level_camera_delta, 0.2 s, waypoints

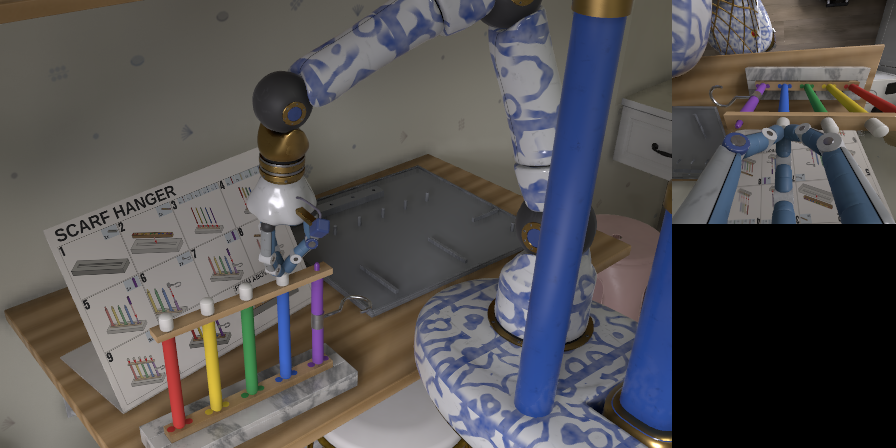R -77 585 918, -5 99 9, -99 -4 -11, 0, tips 0 -9 147, 8 4 146, -7 3 147. Base. Camera 834, 0 49 87, 100 0 0

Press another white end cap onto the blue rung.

R504493506499500499499t500501498i497499498m504498497 B500500500
